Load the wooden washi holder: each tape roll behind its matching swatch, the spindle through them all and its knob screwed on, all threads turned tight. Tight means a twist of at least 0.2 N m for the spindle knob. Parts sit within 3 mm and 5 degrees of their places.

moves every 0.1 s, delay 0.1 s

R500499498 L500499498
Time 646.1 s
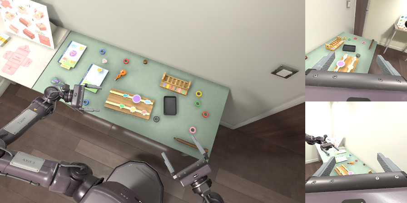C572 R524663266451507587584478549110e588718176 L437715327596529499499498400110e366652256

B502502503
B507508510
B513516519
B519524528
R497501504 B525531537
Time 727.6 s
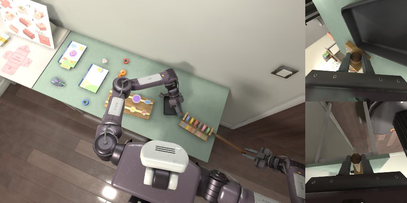C572 R641776265442573536447500415026e630673201 L549776322533559426542561567028e465705337

R493499503 L503499496497500502500
R491499503 L503499496496500502500
R490498504 L502499497497500502500
R489498505 L501499497498500501500
R489499505
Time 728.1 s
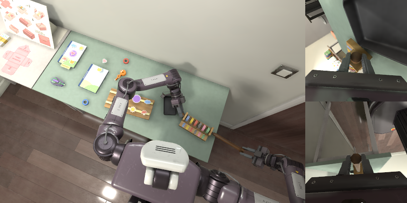C572 R636776267442573536447500415026e630672200 L551776320530556423540566563028e470705336

R488499506
R487499507
R486499507
R483499509501500498500
R481499511504500497500
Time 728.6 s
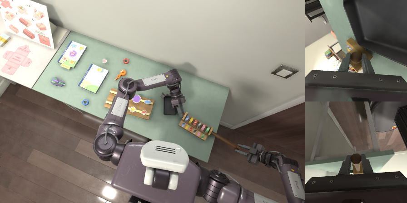C572 R629776272443573537447501415026e629672199 L551776320530555422540567563028e470705336

R480500511508500494500 L499499499
R479500511512500492500
R480499511514500491500
R480499512515500490500
R479498513515500490500
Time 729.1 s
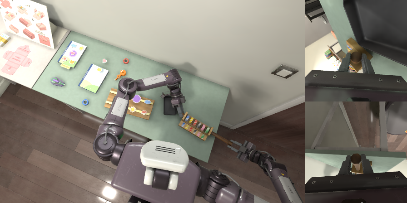C572 R619776279453571553449527418026e626668195 L551776320530555423540567563028e470705336

R480499512514500491500
R480499512515500491500
R480499512515500491500
R479498512514500491500
R480498512514500492500
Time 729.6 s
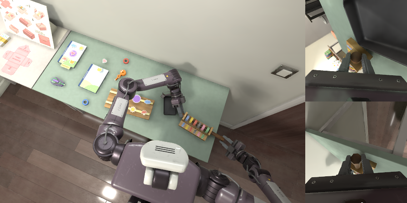C572 R608776286465561571456557430026e626669194 L551776320530555422540567563028e470705336

R483498510512500493500
R487499507509500494500
R490499505505500497500
R492499503
R494499502
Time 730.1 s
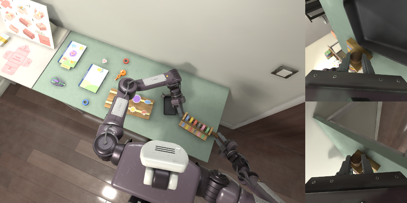C572 R602776290470553579461569439026e628673196 L551776320530555422540567563028e470705336

R494499502
R495499502
R496499502501500500500
R497499501
hold
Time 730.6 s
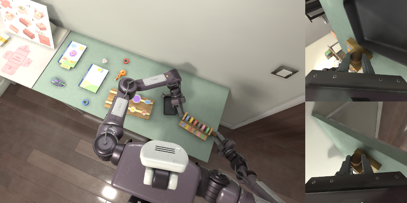C572 R600776291470553579462570439026e629674196 L551776320530555422540567563028e470705336

hold
R497499500
R496500500
R495500501
R495499502
R495499502
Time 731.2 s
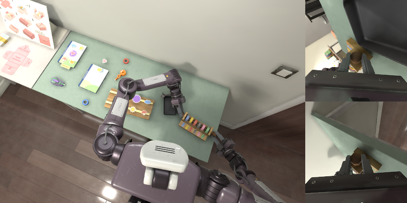C572 R599776292470552580461570439026e629675197 L551776320530555422540567563028e470705336

R495499501
R495499501
R495499502
R495500502
R494499502499499501500
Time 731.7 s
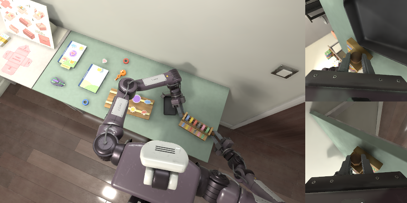C572 R597776293470553579462570439026e629676197 L551776320530555422540567563028e470704336

R494499502493500505500 L500500498502500499500
R494500502486500509500 L500500498506500496500
R494500501479499514500 L500501498512500492500e474501504
R494500500474499517500 L501501498517500489500
R494500500471500519500 L501501498521500486500
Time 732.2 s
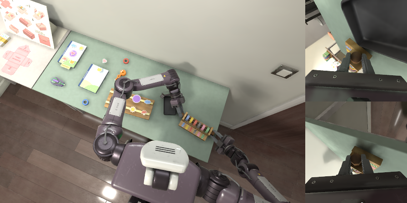C572 R596776293460565565453546425026e629675197 L550776321535562430545555571028e459705338

R495500499469500520500 L502501499523500485500
R495500499468500520500 L502501499524500485500
R496500499468500520500 L502501499524500485500
R496500499468501519500 L501501499524500484500
R496500499469501519500e506544548 L501501499524500484500
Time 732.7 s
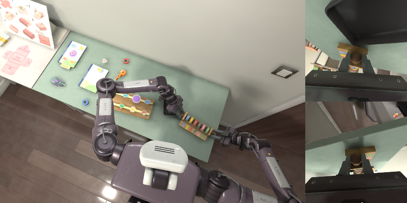C572 R596776292434572522449479417026e635693211 L551776321554574461553506584028e439707335

R495500499471501518500e502535552 L500500499523500485500e474504492
R494499500474501516500e499523552 L500500500522500486500
R494499500481501511500e499509542 L500500500518500488500
R496499500489501506500e499499526 L500500499513499491500
R499499499e500496512 L498500500508499495500
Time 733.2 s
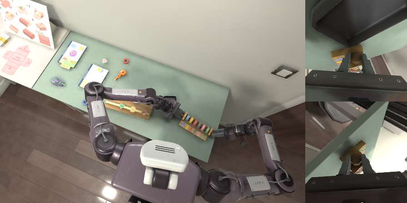C572 R595776292416554494461432437026e635703233 L551776322572568489549461578028e427709331

R502499497e501496504 L497500501
L497500501
hold
hold
R499499499500500500500 L499499500500500500500
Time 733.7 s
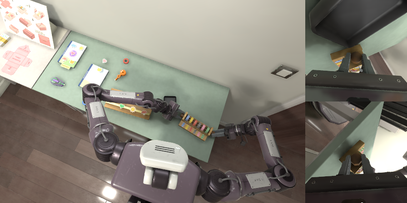C572 R596776291415553493462431438026e635702233 L551776321574567491548456576028e426709330

hold
hold
hold
R498499500500500500513 L499499500500500500511
hold
hold
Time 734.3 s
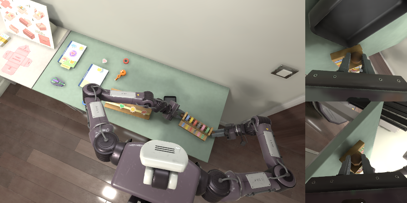C572 R596776291415553493462431439026e635702233 L551776321574567491548456576028e426709330

L499500499
R499499499
hold
R500500499503500497500 L498499500498499502500
R501500499510500492500 L496500501492499506500
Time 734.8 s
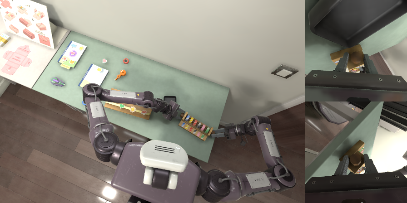C572 R596776291416554494461432437039e635701232 L551776321573568491548458577039e427709331

R502501498518499486500 L496500501485499511500
R501501499526498480500 L498500499478500517500
R500500501532499476500 L499500498474500521500
R500499502534500474500 L499500498473500522500
R499499502534500474500 L498500498473500522500
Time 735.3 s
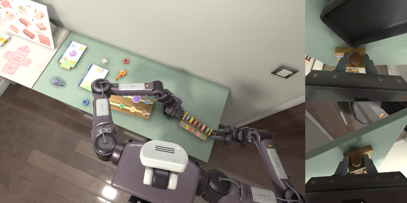C572 R597777292442577526447488416039e633688205 L550777321549578461553508584039e443705337

R498499502534500474500e482474457 L498499498473501522500e557490506
R499498502533501475500 L498499497473502521500
R500498502532502477500 L499499497474502519500e567485495
R500499500528502479500 L499499498478502517500e568482488
R500499499522502483500 L499497500485501512500
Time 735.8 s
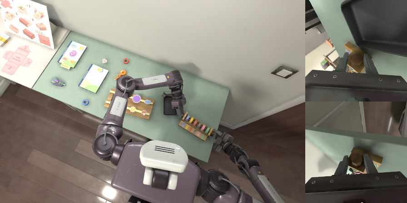C572 R596776293476566571457558431039e626678190 L549777320519563425541565564039e476699336

R500499499515502488500 L500497500491500506500
R499499499508501494500
R498500499503500498500
hold
hold
